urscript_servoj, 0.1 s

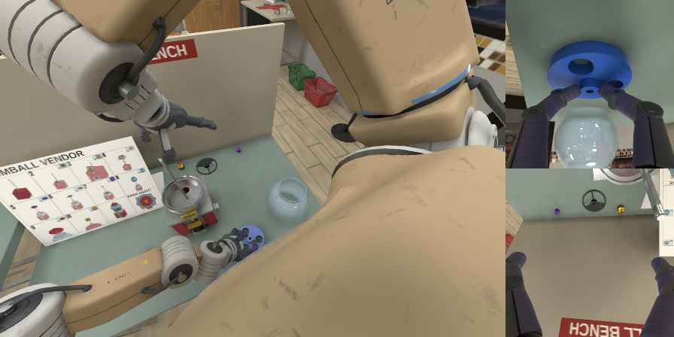R joints 138 -6 -122 105 -72 14 131, 436 -154 373, 47 -32 -82, 51 86 -5, 126, tips 0 -84 141, 0 83 141. L joints 57 -11 -116 84 -29 -30 -11, 191 -155 32, 3 -56 -83, 100 5 0, 20, tips 0 18 146, 0 -18 146. Torso joints 564. Base. Head -44 53. Camera 70 -53 665, 43 -42 -80, -70 -71 0
servoj([2.4094, -0.1076, -2.1244, 1.8391, -1.2514, 0.2514, 2.2785]) # right
rq_move(0) # right
set_thumb([0.000, -0.084, 0.141]) # right
set_index([0.000, 0.083, 0.141]) # right
servoj([0.9993, -0.1968, -2.0205, 1.4680, -0.4991, -0.5297, -0.1942]) # left
rq_move(215) # left
set_thumb([0.000, 0.018, 0.146]) # left
set_index([0.000, -0.018, 0.146]) # left
set_torso([0.564])
set_base([0.000, 0.000, 0.0000])
set_head([-0.7760, 0.9263])

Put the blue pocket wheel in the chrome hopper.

servoj([1.0015, -0.1972, -2.0171, 1.4738, -0.5041, -0.5331, -0.1898]) # left
rq_move(247) # left
set_thumb([0.000, 0.005, 0.141]) # left
set_index([0.000, 0.001, 0.139]) # left
